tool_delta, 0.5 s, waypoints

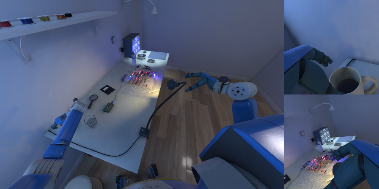R 256 334 429, -79 54 28, 25 -12 96, 96, tips 15 -12 123, 21 106 124, 4 106 125. L -552 623 341, -39 90 21, 74 17 65, 92, tips 15 5 125, 21 -101 126, 4 -104 126. Base. Camera 742, 0 71 71, 100 0 0

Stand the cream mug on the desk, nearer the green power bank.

R500501501 L501502549504498493504t500505499i500497499m500500500 B500500500
